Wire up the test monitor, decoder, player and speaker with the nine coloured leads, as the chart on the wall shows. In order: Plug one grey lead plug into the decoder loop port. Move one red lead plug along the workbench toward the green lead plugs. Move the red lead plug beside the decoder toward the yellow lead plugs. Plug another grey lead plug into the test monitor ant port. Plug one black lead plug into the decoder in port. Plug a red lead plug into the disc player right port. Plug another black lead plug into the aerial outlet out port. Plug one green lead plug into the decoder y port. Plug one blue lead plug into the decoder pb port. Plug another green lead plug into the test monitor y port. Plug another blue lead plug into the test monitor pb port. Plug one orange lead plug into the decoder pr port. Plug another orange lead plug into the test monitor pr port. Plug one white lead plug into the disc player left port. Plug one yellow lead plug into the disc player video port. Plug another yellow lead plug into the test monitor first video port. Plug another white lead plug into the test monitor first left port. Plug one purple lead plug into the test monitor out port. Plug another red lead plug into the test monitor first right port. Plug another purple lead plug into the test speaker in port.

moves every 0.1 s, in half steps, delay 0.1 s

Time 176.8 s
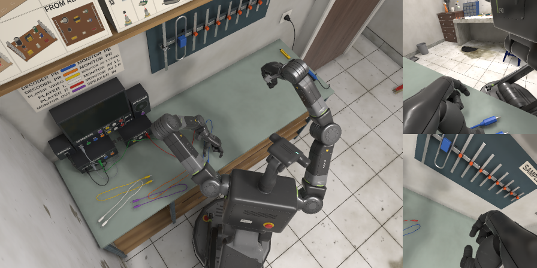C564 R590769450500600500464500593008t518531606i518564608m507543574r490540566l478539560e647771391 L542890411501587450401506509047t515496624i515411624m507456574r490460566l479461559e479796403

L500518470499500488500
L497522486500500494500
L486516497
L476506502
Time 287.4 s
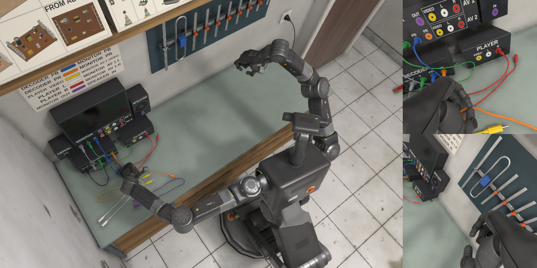C564 R567769462500600500417500556008t518531606i518564608m507543574r490540566l478539560e646772446 L440891387527594521561501420000t518462606i519450608m506455563r490457556l478458551e502833313

hold
hold
hold
hold
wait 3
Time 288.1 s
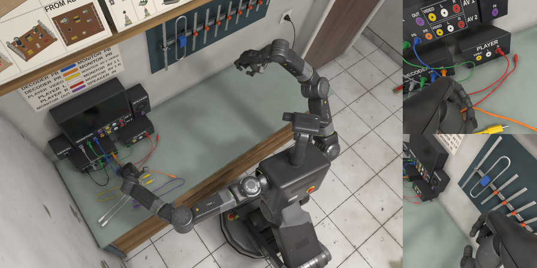C564 R567769462500600500417500556008t518531606i518564608m507543574r490540566l478539560e646772446 L440891387527594521561501420000t518462606i519450608m506455563r490457556l478458551e502833313

hold
hold
hold
hold
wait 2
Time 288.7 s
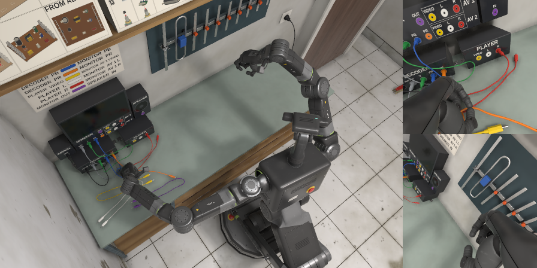C564 R567769462500600500417500556008t518531606i518564608m507543574r490540566l478539560e646772446 L440891387527594521561501420000t518462606i519450608m506455563r490457556l478458551e502833313

hold
L506506502500502500500
L510514503500504500500t500499503i500500502m500500502r500501501l500501501
L512520505500506500500t499513511i497483512m500503504r500502503l501503503
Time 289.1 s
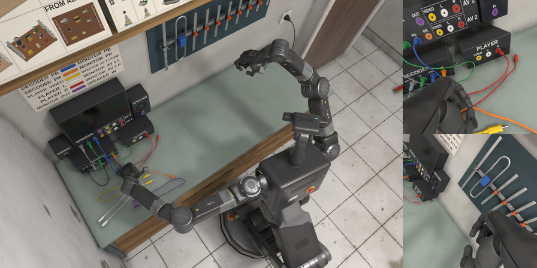C564 R567769462500600500417500556008t518531606i518564608m507543574r490540566l478539560e646772446 L440892388527594521560501420000t518462606i519450608m506455563r490457556l478458551e502833313

L514518505t498527515i496467515m500501506r500504507l501502507
L510512503t498528512i497465511m500502508r500501506l501502507
L508500501500502500500t498520506m500500506r500500504
L512476501502506498500t499511502m500499505r500500502l500500502
